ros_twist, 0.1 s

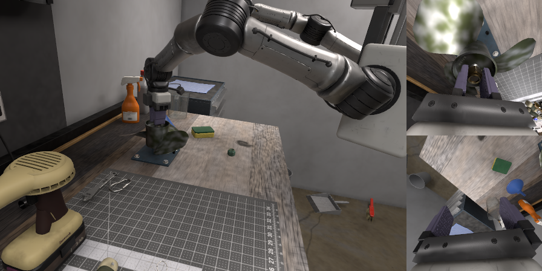R 613 22 379, 0 0 -100, 0 100 0, 94. L 571 465 142, 0 0 -100, -99 16 0, 26. Camera -118 933 438, 64 -66 -38, -69 -72 9

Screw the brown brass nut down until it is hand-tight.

right_twist: {linear: {x: 0.000, y: 0.000, z: 0.000}, angular: {x: 0.00, y: 0.00, z: 0.00}}
right_gripper: {position: 0.094}
left_twist: {linear: {x: 0.000, y: 0.000, z: 0.000}, angular: {x: 0.00, y: 0.00, z: -2.02}}
left_gripper: {position: 0.021}
